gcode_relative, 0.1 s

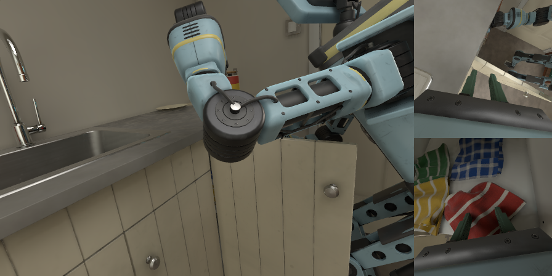R 618 -128 546, 65 20 -73, 20 -98 -8, 52. L 470 254 1014, 9 -46 -88, -98 -18 0, 28. Base. Camera 133 819 1064, 54 -80 -26, -84 -53 -12

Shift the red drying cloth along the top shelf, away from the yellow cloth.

T1 G91 G1 X0.9 Y0.6 Z5.8 A-0.1 B-0.2 C-0.5 S52.3
